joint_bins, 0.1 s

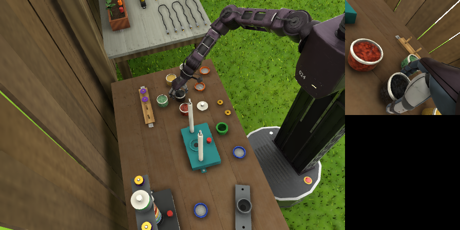R joints 49 69 -86 80 55 -18 34, 479 -405 37, 0 0 -100, 100 2 0, 68, tips 12 0 105, 20 80 105, 5 82 105, -8 33 55, -18 33 50. Torso joints 697. Base. Camera 741 380 1099, -14 -54 -83, -91 40 -10

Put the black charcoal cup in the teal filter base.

128 128 128 128 128 128 128 227 128 128 128 128 128 128 128 128 128 128 128 128 128 128 128 128 128 128 128
